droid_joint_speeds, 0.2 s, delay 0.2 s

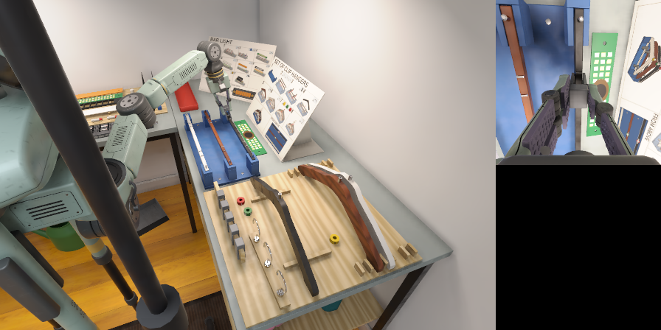R joints -79 99 78 52 85 96 117, 672 520 122, 18 -1 -98, 98 -4 19, 21. Torso joints 603. Base. Camera 376 -520 681, 27 73 -63, 93 -37 -3

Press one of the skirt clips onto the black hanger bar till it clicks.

[0.51, 0.07, 0.23, -0.79, 0.13, 0.26, 0.32, 1.00, 0.000, 0.000, 0.000, 0.00]
